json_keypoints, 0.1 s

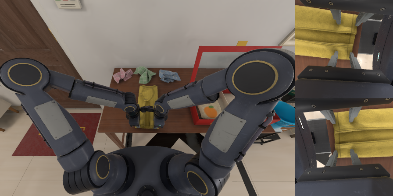R 308 -47 22, 1 12 -99, 100 -1 0, 40. L 312 55 22, 0 -12 -99, -100 1 0, 37. Base. Head 0 54. Camera 45 0 649, 58 0 -81, 0 -100 0
{"right": {"points": [307.0, -61.7, 140.7, 277.5, -46.7, 21.5, 337.8, -47.2, 21.7]}, "left": {"points": [312.7, 69.6, 140.8, 284.0, 55.2, 21.7, 340.7, 54.7, 21.6]}, "base": [0.0, 0.0, 0.000], "head": [0.001, 0.948]}

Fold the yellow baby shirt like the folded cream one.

{"right": {"points": [306.7, -61.6, 140.9, 277.2, -46.5, 21.7, 337.5, -47.0, 21.9]}, "left": {"points": [312.7, 69.6, 140.9, 282.5, 55.2, 21.8, 342.1, 54.7, 21.7]}, "base": [-0.1, 0.0, 0.000], "head": [0.003, 0.948]}
